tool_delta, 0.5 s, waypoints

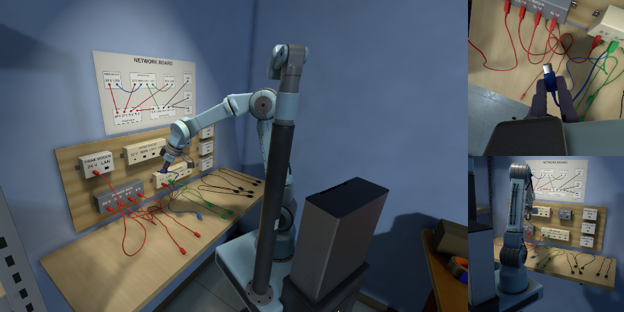R -267 384 801, -44 90 1, 4 1 100, 15. Base. Camera 1496, 2 36 93, 100 -6 0

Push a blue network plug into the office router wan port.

R566524506475500553485 B500500500
